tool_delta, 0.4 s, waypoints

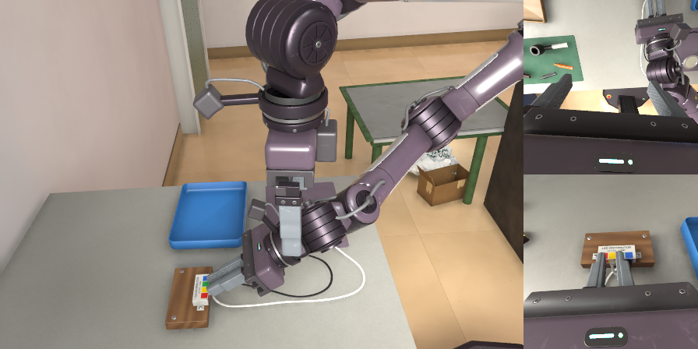R -115 596 547, -86 50 -7, -8 1 100, 14. L 19 345 426, 0 100 0, 14 0 99, 110. Camera 643, -3 57 82, 100 6 0

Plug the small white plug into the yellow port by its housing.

R527497435500500500500 L500500500500500500500
